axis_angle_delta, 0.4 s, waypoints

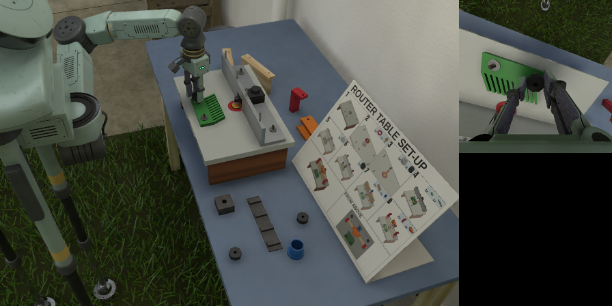R 576 203 169, 0 0 -100, -33 94 0, 31. Base. Camera 344 -895 1030, 21 67 -71, 96 -29 1

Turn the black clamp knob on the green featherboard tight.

position: -0.1 0.1 0.0; rotation: 0.00 0.00 -1.00 39.4; gripper: 2.6
base: 0.0 0.0 0.0
